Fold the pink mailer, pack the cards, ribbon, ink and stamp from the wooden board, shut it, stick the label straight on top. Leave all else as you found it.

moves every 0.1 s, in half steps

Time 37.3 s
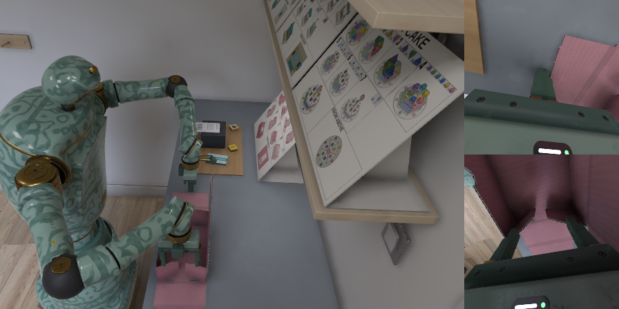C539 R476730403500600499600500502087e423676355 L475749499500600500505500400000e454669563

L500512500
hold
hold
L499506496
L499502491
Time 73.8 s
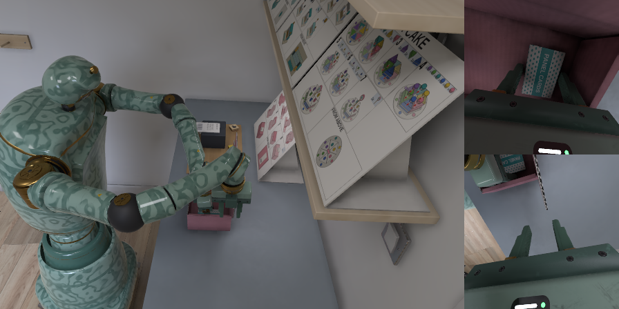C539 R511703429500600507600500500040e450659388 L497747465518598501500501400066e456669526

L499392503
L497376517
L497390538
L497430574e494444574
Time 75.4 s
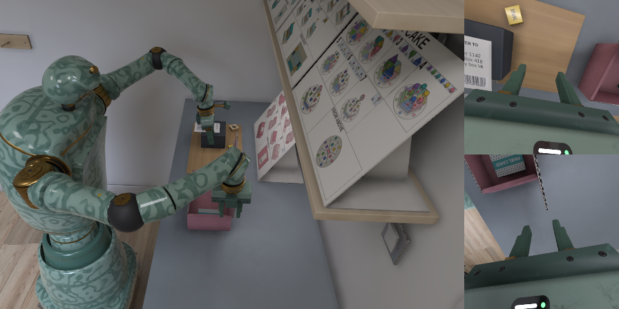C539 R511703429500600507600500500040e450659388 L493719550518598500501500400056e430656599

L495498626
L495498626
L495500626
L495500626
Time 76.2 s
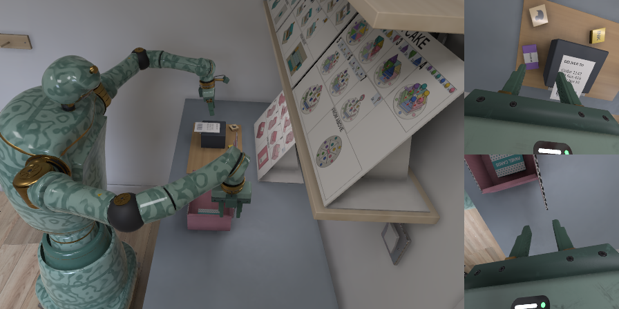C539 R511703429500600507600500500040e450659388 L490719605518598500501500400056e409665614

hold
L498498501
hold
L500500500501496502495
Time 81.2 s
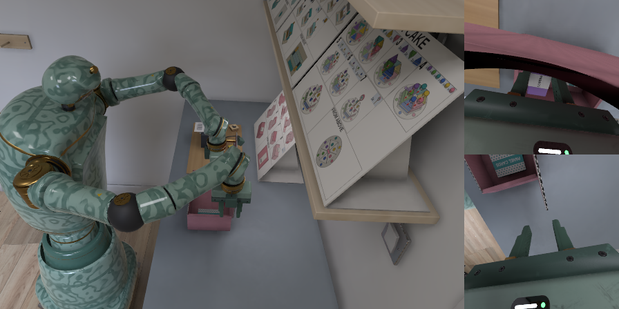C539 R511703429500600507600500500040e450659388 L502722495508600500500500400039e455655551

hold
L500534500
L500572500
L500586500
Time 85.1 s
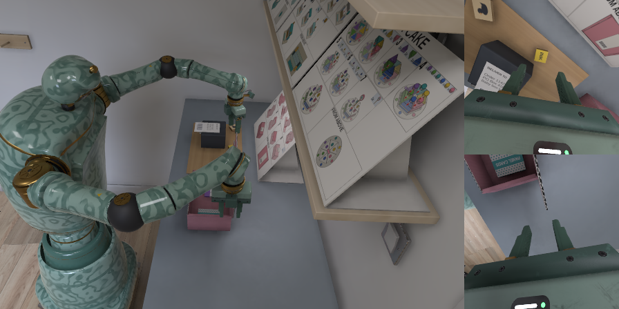C539 R511703429500600507600500500040e450659388 L516719568503600502542500409056e444658583

L499522498
L500562500500502500500
L501592502
L501600502500502500500e509548496
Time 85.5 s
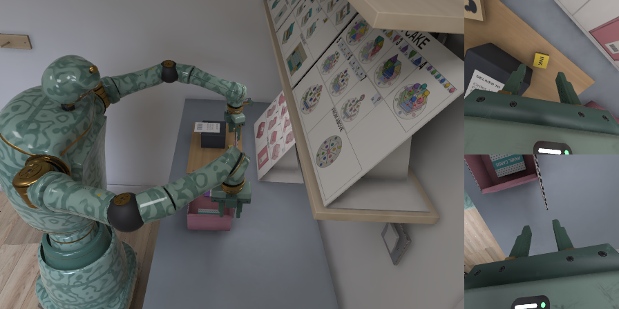C539 R511703429500600507600500500040e450659388 L516731568503600502542501409056e445664583

L501584502e507538493
L501556502
L498532501
L498518501
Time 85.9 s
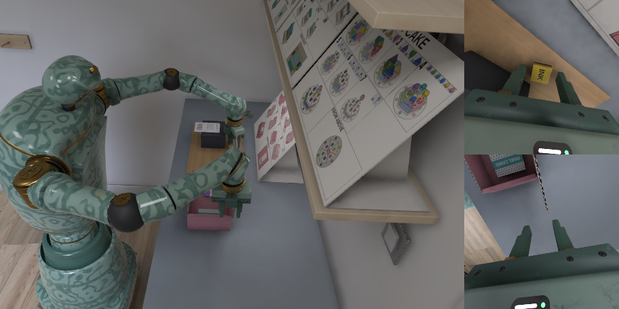C539 R511703429500600507600500500040e450659388 L517745568503600502541501409056e447671582

L500508500
L500502500
hold
hold
L499498498500500500472
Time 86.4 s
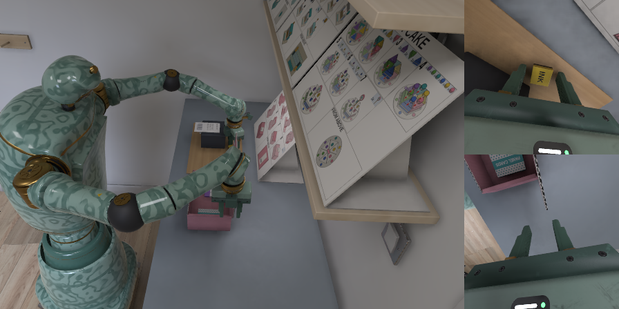C539 R511703429500600507600500500040e450659388 L517746568503600502541501409056e447672582

hold
hold
L498498501
hold
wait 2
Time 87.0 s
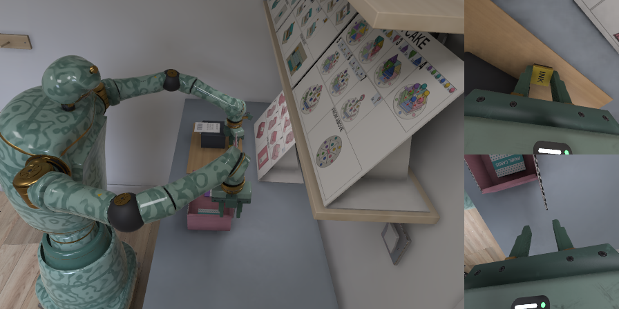C539 R511703429500600507600500500040e450659388 L517746568503600502541501409033e447672582

L497448499
L496396498
L491376494500502500500
L484388484500506500500e486438507
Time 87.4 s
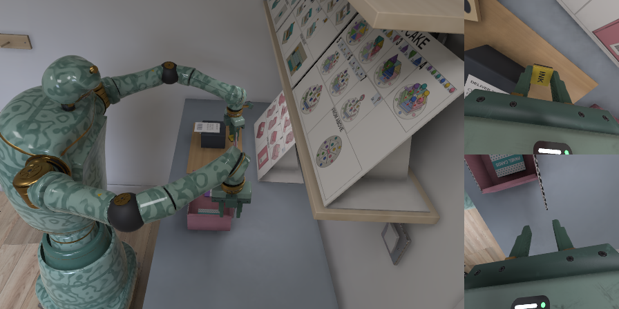C539 R511703429500600507600500500040e450659388 L516729567504600502541500409033e444663584

L464426454500510500500e479444512
L442466421500516500500
L434488405500518500500
L432498399500518500500
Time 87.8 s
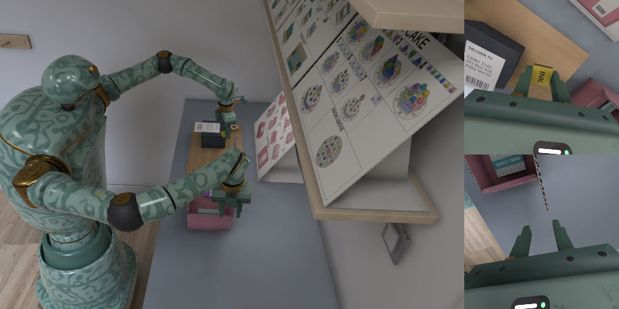C539 R511703429500600507600500500040e450659388 L506719553505600502531501405033e440654586

L437502395500520500500
L448500393499520498500
L469500386499518498500
L490500381500518500500
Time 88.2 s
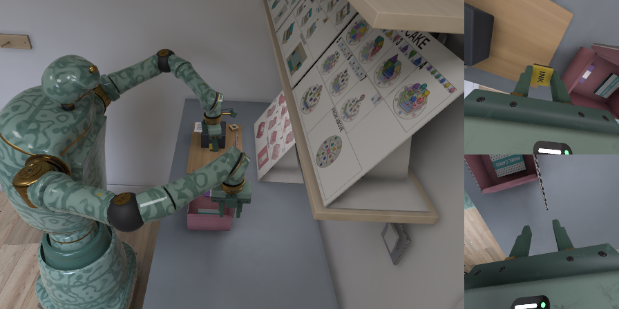C539 R511703429500600507600500500040e450659388 L496719529507600502517501401033e444650580

L501500379499520498500
L504500380499520498500
L509504381499516498500
L518510382498512497500
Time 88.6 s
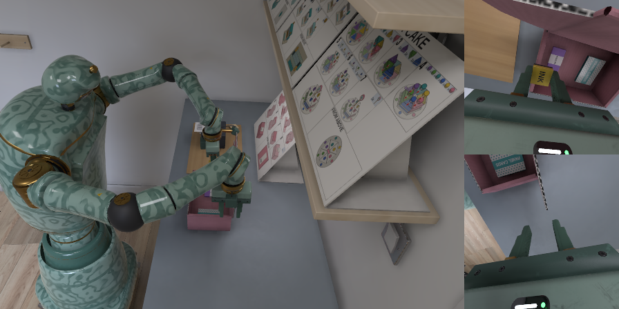C539 R511703429500600507600500500040e450659388 L497719506507600501505501400033e452651559

L528512383498508497500
L527512393
L516508434
L506502477
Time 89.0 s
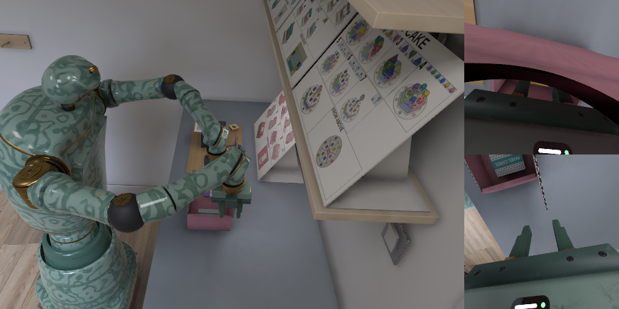C539 R511703429500600507600500500040e450659388 L503722481508600501500501400033e455657539

hold
hold
L498534501e503512498
L498570501
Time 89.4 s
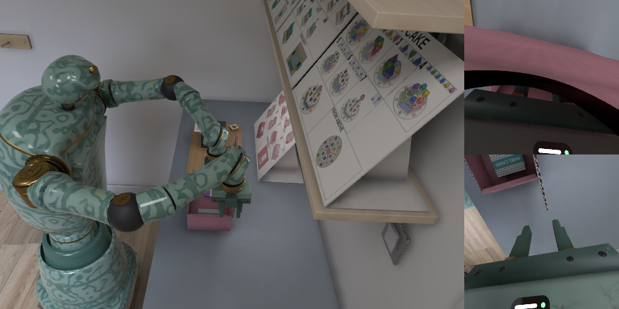C539 R511703429500600507600500500040e450659388 L503723481509600500500500400033e456658538

L499582503
L499578503
L498562501
L497542499
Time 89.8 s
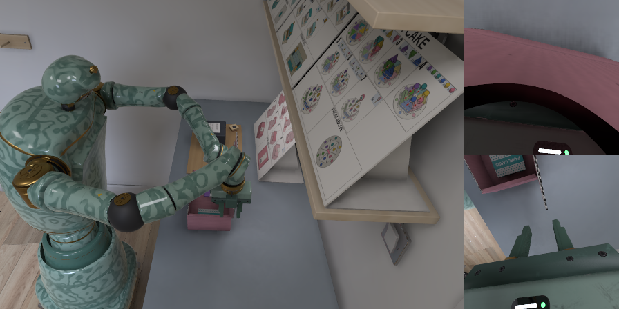C539 R511703429500600507600500500040e450659388 L503742481508600500500500400033e457668537

L497524499
L498514501
L500506500
L500500500500500500514
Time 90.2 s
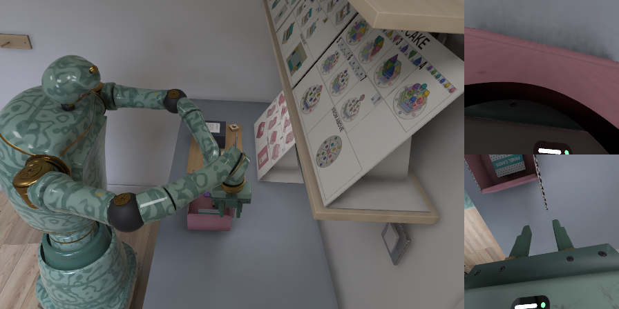C539 R511703429500600507600500500040e450659388 L503746481509600500500500400033e457670537

L498498501500500500508
L498498501
hold
hold
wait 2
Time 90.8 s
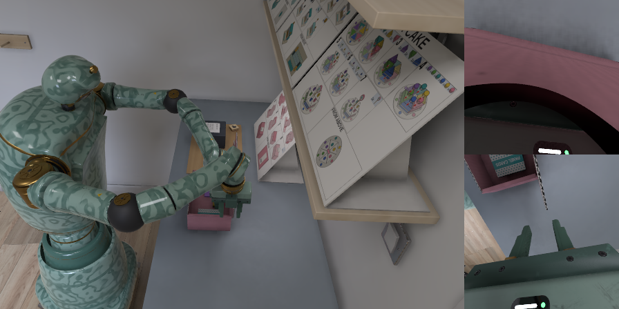C539 R511703429500600507600500500040e450659388 L503746482509600500500500400041e457670537

L500446500
L499394503
L496378515e490420521
L493390536e488428537
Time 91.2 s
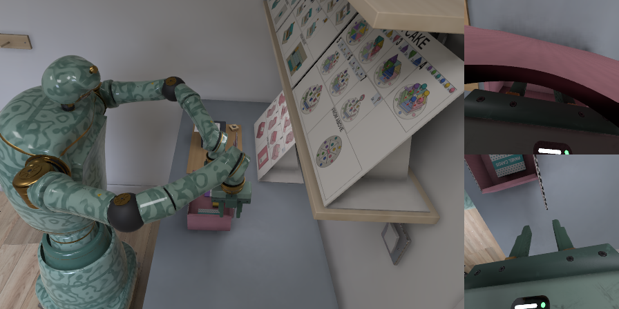C539 R511703429500600507600500500040e450659388 L503726484509600500500500400041e456659540

L490428574501498502500e486448572
L485468607500496500519
L483490622502490499500
L482496625502486499500
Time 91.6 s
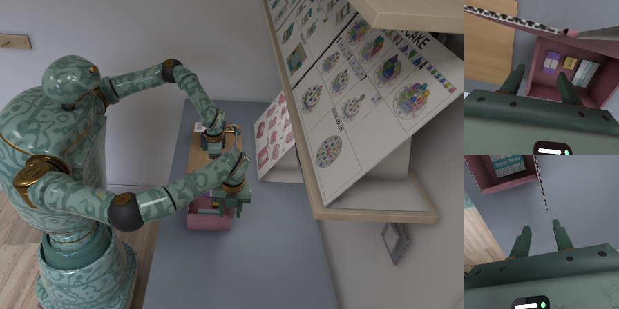C539 R511703429500600507600500500040e450659388 L500719503510599501504500400060e452651560

L482500625502486499500
L482500625502484499500
L488500626502484499500
L495500626502484499500
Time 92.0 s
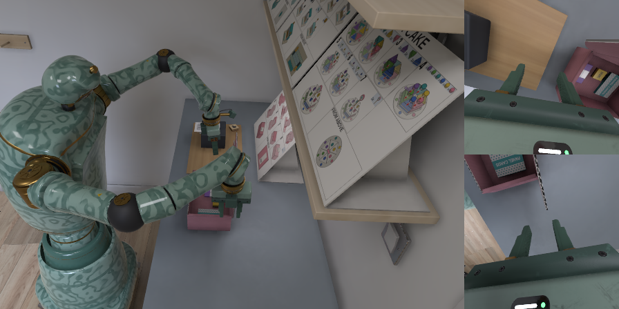C539 R511703429500600507600500500040e450659388 L497719534512599502516500401060e443651582

L508498624502484499500
L520500624502484499500
L526500622502484499500
L529498623502484496500
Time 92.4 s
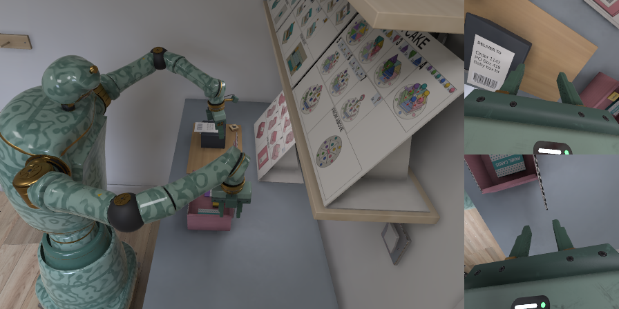C539 R511703429500600507600500500040e450659388 L501719561513599504528501404060e434654595

L531498621502484496500e477512527
L531498621502484496500e482508519
L531498619502484496500
L529498620502484496500
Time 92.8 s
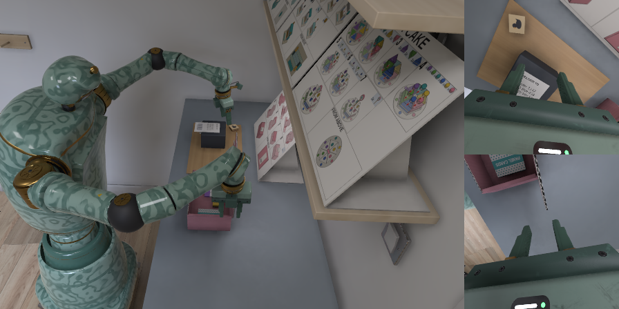C539 R511703429500600507600500500040e450659388 L508719588514599507540501408060e429657600

L531498621502484496500
L528498611502486496500
L517498568501492497500
L506498523502496499500
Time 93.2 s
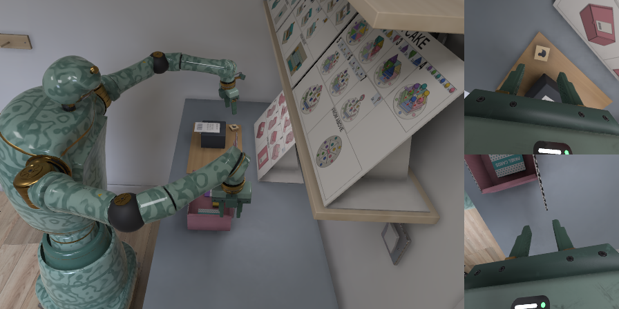C539 R511703429500600507600500500040e450659388 L512719607515599508547500412060e431661599

hold
hold
hold
hold
L508542504
